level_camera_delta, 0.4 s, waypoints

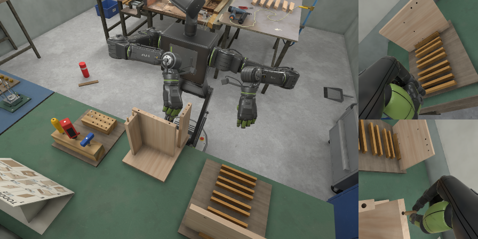R -2 644 552, -25 96 -11, 37 -1 -93, 0, tips 15 38 125, 17 56 126, 6 45 63, -10 43 56, -22 42 51. L 306 688 551, 10 100 -2, 17 0 99, 0, tips 21 -44 81, 18 -47 124, 6 -43 74, -9 -40 66, -22 -39 60. Base. Camera 1778, 4 77 64, 100 -6 0

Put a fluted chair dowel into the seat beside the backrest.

R498500499t501511497i501489496m500500500r500500500l501500501 L500500500t500500500i500500500m501500500r500500500l500500500 B500500500
